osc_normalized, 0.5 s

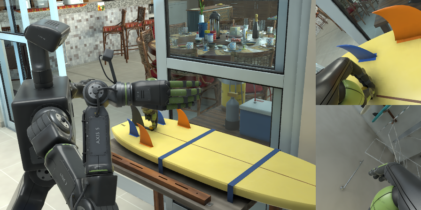R 411 -334 1355, 85 51 -13, 52 -85 11, 96, tips 15 -12 123, 21 106 124, 4 106 125, -13 107 122, -28 104 102. L 504 602 843, 2 0 -100, -39 -92 -1, 0, tips 16 -44 121, 21 -52 123, 6 -64 127, -10 -43 56, -22 -42 51. Base. Camera 171 -1235 1630, 18 93 -33, 98 -21 -5

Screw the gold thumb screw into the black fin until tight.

[-0.006, -0.004, 0.001, 0.000, 0.000, 0.000, -1.00, 0.000, 0.000, 0.000, 0.000, 0.000, 0.000, 0.000, 0.000, 0.000, 0.000, 0.000, 0.000, 0.000, 0.000, 0.000, -0.003, -0.004, 0.005, 0.000, 0.000, 0.000, 0.36, -0.023, 0.229, 0.057, 0.016, -0.148, 0.035, 0.002, -0.142, 0.019, 0.003, 0.010, 0.036, 0.003, 0.011, 0.028, -0.001, 0.000, 0.001]
